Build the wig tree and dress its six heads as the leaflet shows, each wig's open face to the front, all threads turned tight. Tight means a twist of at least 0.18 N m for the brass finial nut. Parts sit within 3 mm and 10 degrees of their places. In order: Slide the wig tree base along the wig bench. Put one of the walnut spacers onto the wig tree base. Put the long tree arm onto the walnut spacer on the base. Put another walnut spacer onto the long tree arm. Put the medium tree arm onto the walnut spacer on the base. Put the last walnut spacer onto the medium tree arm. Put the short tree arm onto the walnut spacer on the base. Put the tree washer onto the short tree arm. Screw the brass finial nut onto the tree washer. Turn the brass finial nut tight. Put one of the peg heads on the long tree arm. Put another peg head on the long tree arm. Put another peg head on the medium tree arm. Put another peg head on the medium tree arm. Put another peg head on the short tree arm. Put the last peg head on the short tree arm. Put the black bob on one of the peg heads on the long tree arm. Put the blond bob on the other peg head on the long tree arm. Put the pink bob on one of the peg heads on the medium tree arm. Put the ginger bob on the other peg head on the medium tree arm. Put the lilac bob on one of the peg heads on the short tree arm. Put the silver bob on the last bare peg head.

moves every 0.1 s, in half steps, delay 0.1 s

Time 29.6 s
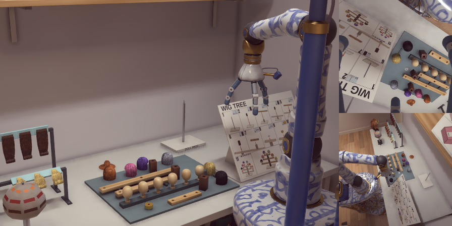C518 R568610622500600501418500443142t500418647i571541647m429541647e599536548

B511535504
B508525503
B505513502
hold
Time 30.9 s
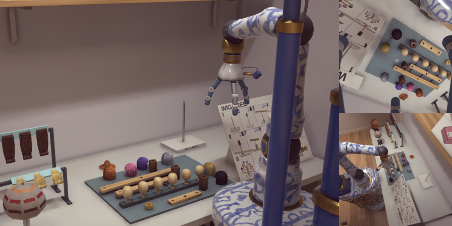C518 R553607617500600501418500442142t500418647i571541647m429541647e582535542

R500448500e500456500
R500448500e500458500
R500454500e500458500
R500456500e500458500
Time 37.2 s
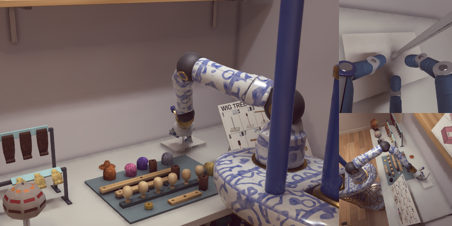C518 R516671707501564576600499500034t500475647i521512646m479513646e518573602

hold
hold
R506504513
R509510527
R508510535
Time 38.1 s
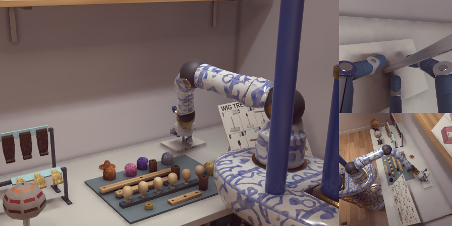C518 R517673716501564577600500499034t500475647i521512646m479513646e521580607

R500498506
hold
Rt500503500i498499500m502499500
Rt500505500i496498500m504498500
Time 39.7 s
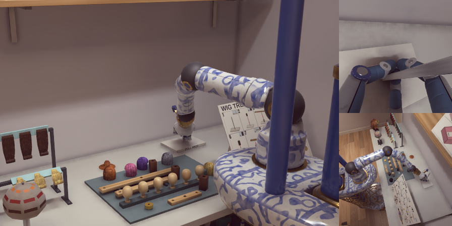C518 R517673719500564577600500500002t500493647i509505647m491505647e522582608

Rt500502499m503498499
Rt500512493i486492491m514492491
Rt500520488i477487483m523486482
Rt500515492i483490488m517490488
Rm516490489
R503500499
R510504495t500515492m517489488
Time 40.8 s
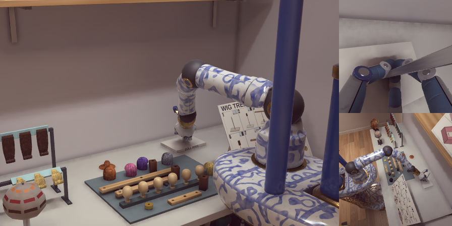C518 R518674718500564577600500500000t500491649i506501646m495501646e523580609

R547510478498502499500t500530481i472487476m528486476
R542510480496502499500t500534478i470487474m530486473e510484506
hold
hold
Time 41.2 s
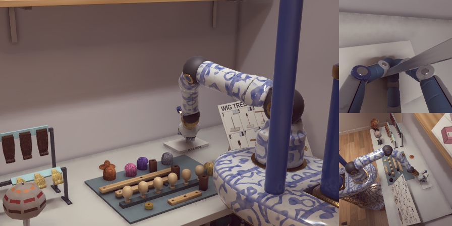C518 R522674716501564577600501498000t500489649i505498645m495499645e524577610

R525508490
R525508490
R532510489498502499500
R543512484498504499500
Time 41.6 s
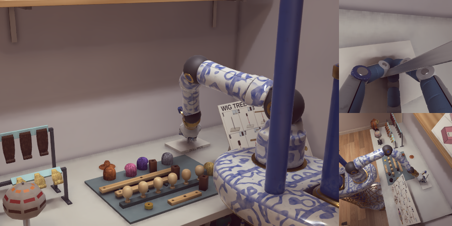C518 R523674715501564577600501498000t500489649i505498645m495499645e524577610

R550512481499504497500
R555514479499506497500
R559516476498508499500
R559516476498508499500t500535477
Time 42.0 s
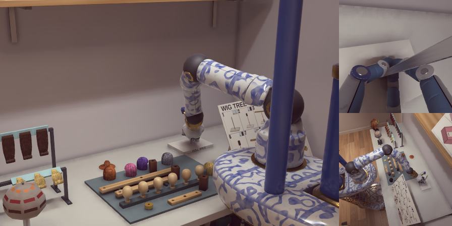C518 R527674713504564577600501494000t500488650i505497645m496498645e524575610

R558514473497512497500
R557516470497518497500
R553514467497522497500
R550514466497524497500
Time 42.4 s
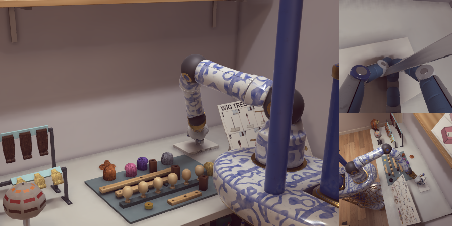C518 R533675710511564576599501484000t500487650i505496645m496497645e522575607

R549512463499524497500
R547512462499522497500
R543510461499518497500
R542510458498516499500
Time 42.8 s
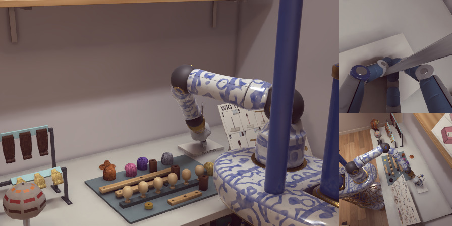C518 R538675706522564574595501470000t500487650i506496645m496497645e514582599

R540510458498514499500
R537510459499512497500
R535510460499508497500
R535508460
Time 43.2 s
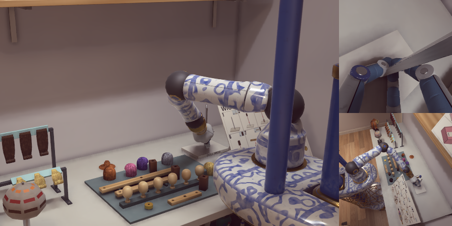C518 R543675700530564571592501460000t500487650i506496645m496497645e510586593

R529508468
R524508477496502499500
hold
hold
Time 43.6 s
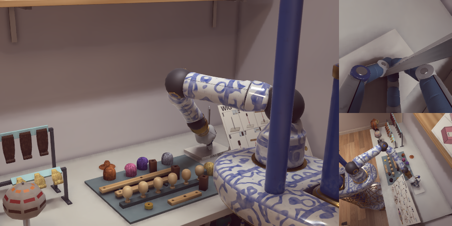C518 R545675697531564571591501459000t500488650i506496645m496498645e509584592

R512504492
R507502498
R503500503
R500496506t500531480i471488475m528487475
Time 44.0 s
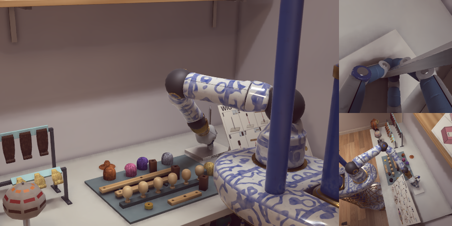C518 R546675697531564570591500459000t500490649i506497645m497499645e509584592

Rt500522485i480492484m519492484
Rt500501495i499503496m500503496
Rt500486499i513511501m486511501
Rt500486499i514512503m484511503
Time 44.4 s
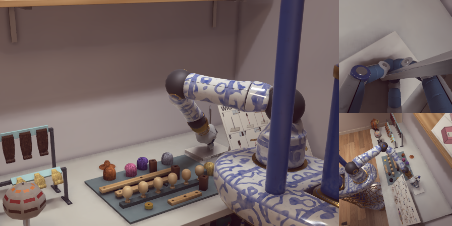C518 R546675697531565570591500459000t500490647i507500643m495501643e509585592

hold
Ri506506502
Rt500499500
Rm499501500
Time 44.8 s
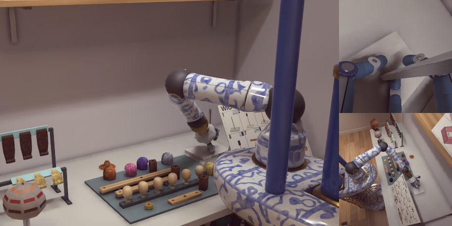C518 R545675697531565570591500459030t500477647i520511647m480511647e509585592

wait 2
R492490486495500502500
R486480469490500505500
R482470457486500508500
R478468451482500508500
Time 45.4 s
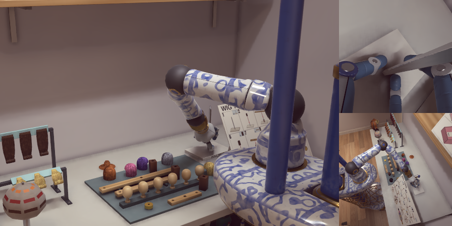C518 R544673694530567567591500459031t500477647i520512647m480512647e509580591

R476460450479500509500
R475454448475500510500t500498500i502501500m498501500
R469446443473496509500t500494500i505503500m495503500
R461442440469490507500
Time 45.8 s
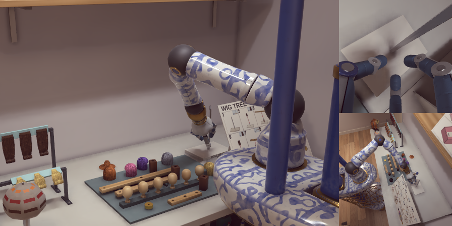C518 R539665683525578557592500460031t500477647i520512647m480512647e511563588

R459454435467486507500
R459470433467486507500e526440482
R458488432467486507500
R459502428467486509500
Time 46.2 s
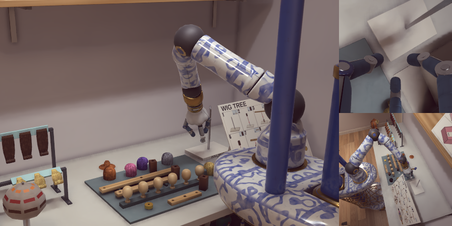C518 R530656669516590541595497469042t500471647i525514647m475514647e516547582

R462508427467486509500
R463508428466486510500
R462506425466486510500
R462506425469484509500
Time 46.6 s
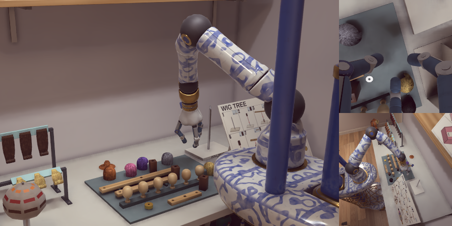C518 R522657653507598520598497480042t500471647i525515647m475514647e521541581

R463506430474478507500
R464506437481472505500
R468510449489466502500
R471514459495464502500
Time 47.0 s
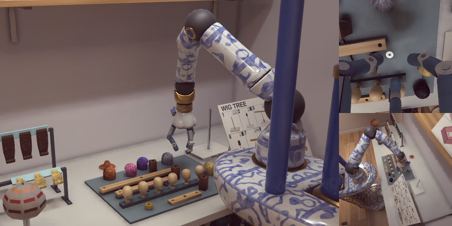C518 R514658639501600503600499493042t500471647i525515647m475514647e523537581

R473516464497464501500
R475518465500466500500
R479518466500470500500
R482514474500474500500
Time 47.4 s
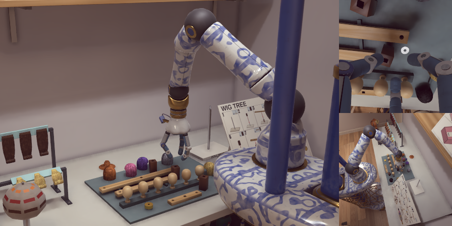C518 R508662629500600500597500523042t500471647i525515647m475514647e523537579

R491506486
hold
R500500500499500502500
R500500500
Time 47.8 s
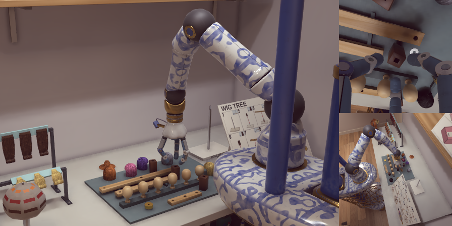C518 R505663625500600501594499534042t500471647i525515647m475514647e522537578

hold
R500502500
R501518498500496500500
R501534498500494500500
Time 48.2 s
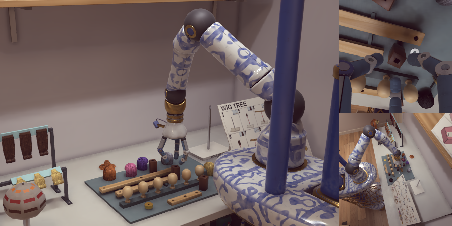C518 R505664625500600500594500534042t500471647i525515647m475514647e522537579

R501540498
R501536498
R502522501499500502500
hold
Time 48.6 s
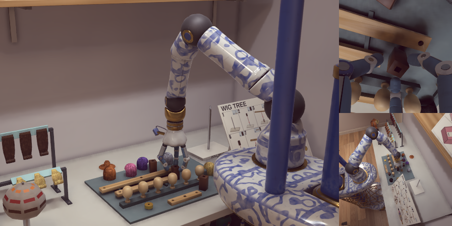C518 R505671625500600500593500537042t500471647i525515647m475514647e520542582

hold
Rt500504500i497498500m503498500
Rt500506500i495497500m505497500
hold
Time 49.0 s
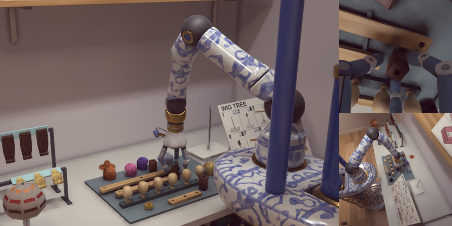C518 R505672625499600500593501537041t500471647i524514647m475514647e521542583

Rt500506500i495497500m505497500
Rt500506500i495497500m505497500
Rt500506500i498498500m502499500
Rt500506499i500500499m500500499
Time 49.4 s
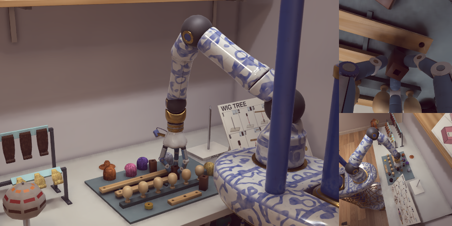C518 R505672625499600500593501537029t500479647i520511647m480511647e521542583

Rt500506500m500501499
Rt500503499i493497498m506497498
Rt500503498i488494496m511494496
Rt500506496i486492494m514492494
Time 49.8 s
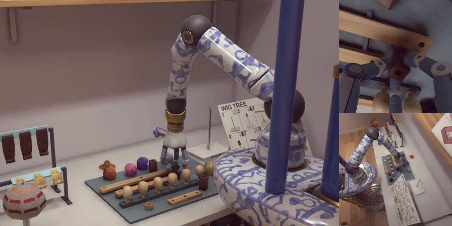C518 R505672625499600500593501537025t500485647i520511647m480511647e521542583

Rt500507496m513494495
R500496500i488495495m513496495
R500478500
R500460500
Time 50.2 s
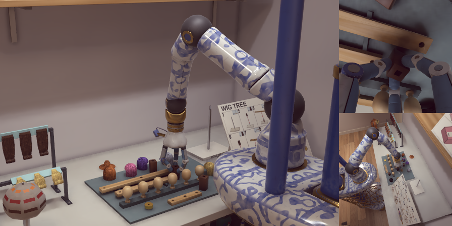C518 R505672625499600500593501537022t500485646i518509647m481509647e521542583

R500454500m512495495
R500458500
R500474500
hold
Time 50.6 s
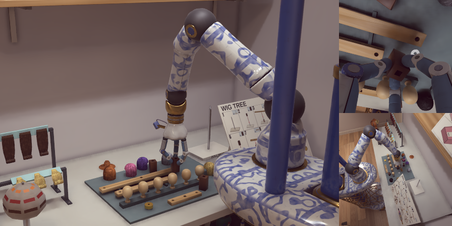C518 R505663625499600500593501537022t500485645i519509647m481509647e523536579

hold
hold
R509488514501498498500
R519476533501496498500
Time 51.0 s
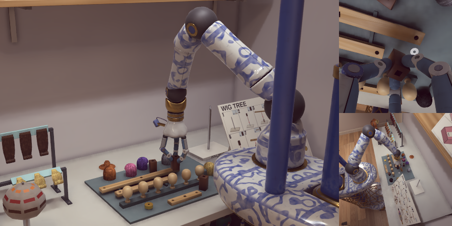C518 R505662625499600500593501537022t500485645i519509647m481509647e524536579

R529462552500494500500
R538452568500492500500
R544448575501490498500
R544444579501490498500t500505498i487495494
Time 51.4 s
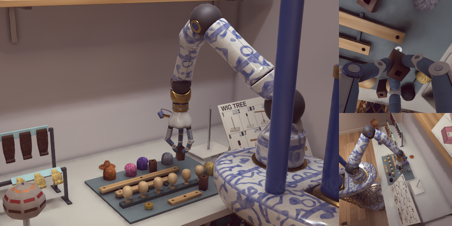C518 R511655635500600500591500541022t500485645i519509647m481509647e528533582

R546442580501490498500
R546444580501490498500
R546442580503490497500
R544444579503490497500
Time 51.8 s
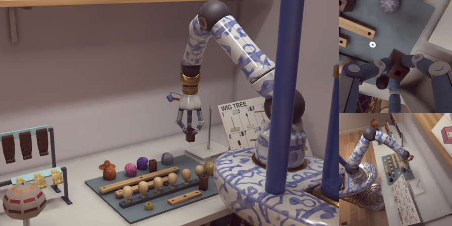C518 R520644650501600501588499547022t500485646i518509647m481509647e534532589

R544442579501488498500
R546444580501488498500
R546444582501490498500
R544446579501490498500
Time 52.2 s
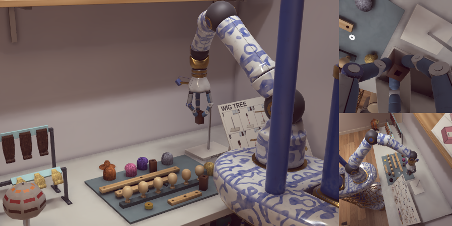C518 R531630670502600502584497555022t500485646i518509647m481509647e540533596

R542450574503490499500
R539456566503492499500
R531470553501494498500
R522484538
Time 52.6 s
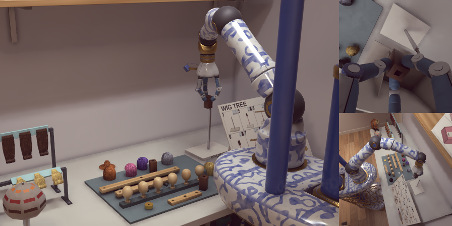C518 R540619686504600503580495560022t500485646i518509647m481509647e546537606

R510494519m513494494
R504498506502500501500
hold
hold
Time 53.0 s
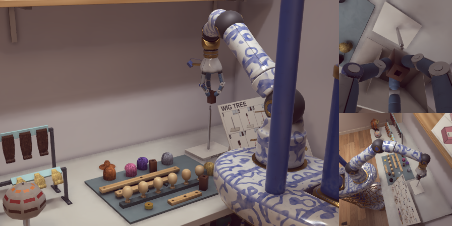C518 R543617691504600503579495561022t500485646i518509647m481509647e548540610

R497506514499498502500
R497514525497496501500
R498522521497496501500
R499524508
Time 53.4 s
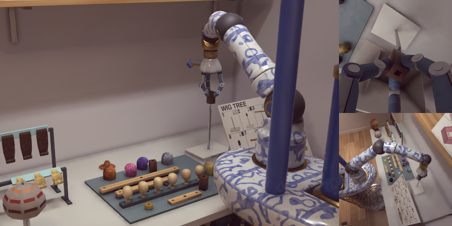C518 R542618693503600503578496562022t500485646i518509646m481508646e549544612

R499520502
R500520500
R500520500
R500518500
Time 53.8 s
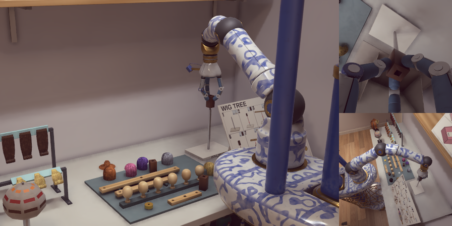C518 R542623695503600502577497563022t500485646i518509646m481508646e549546614

R500512500
hold
hold
hold
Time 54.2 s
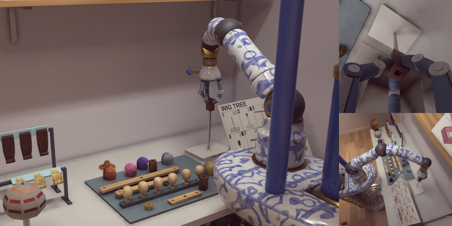C518 R542626695503600502577496563022t500485646i518509646m481508646e549547615

R501518498
R501538498501500498500
R500552500507500492500
R498554499512500485500e459514484
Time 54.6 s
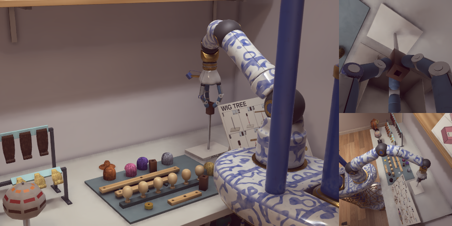C518 R542632695504600503577495563022t500485646i518509646m481508646e548548615

R497550497517500479500
R497546497521500474500
R497544497524500471500
R497544497524498471500t500504499i487494494m514496494
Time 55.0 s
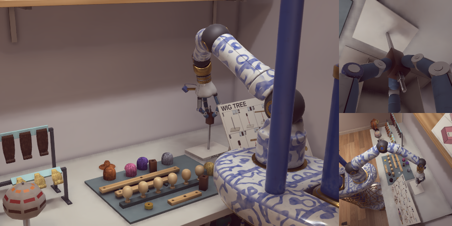C518 R542642695519597516575475561021t500486645i518509646m481508646e538551611

R497544497524498471500
R499544497522500472500
R499548497519500477500
R500556500513500484500
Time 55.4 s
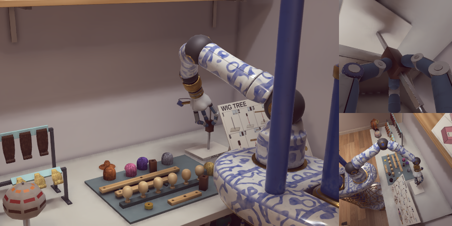C518 R541652694538587531567451556021t500486646i519508646m481508646e525559604

R502564501507500492500
R504566501
R504562500
R504556501t500503499i486496494
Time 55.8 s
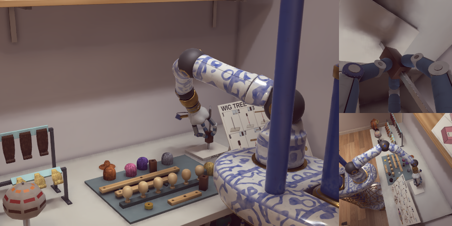C518 R541665694542584535565446553021t500486645i519507646m481508646e519570602

R504544501
R504528501
R504514501
hold
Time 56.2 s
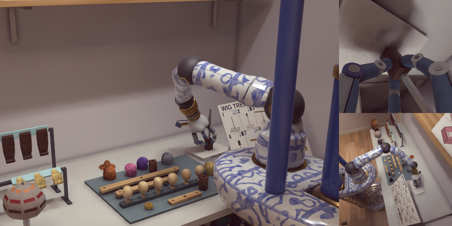C518 R541672694542584535565445553020t500486645i518508646m481508646e519576604

hold
Rt500501500i493498497m507498497
Rt500499500i500499500m501500500
Ri501500500m499500500
Rt500498500i501501500m499501500
Rt500498500i501502500m498501500
